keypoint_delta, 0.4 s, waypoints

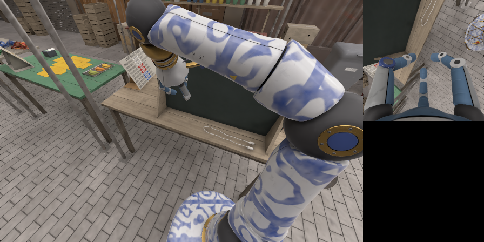R -1 271 411, 23 87 44, -44 49 -75, 35, tips 0 -25 146, 22 13 146, -22 13 146. Base. Head 0 46. Camera 774, 0 72 70, 100 0 0

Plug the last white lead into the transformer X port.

R500500501503498502499502496t500500500i500500500m500500500 B550555379 E499500
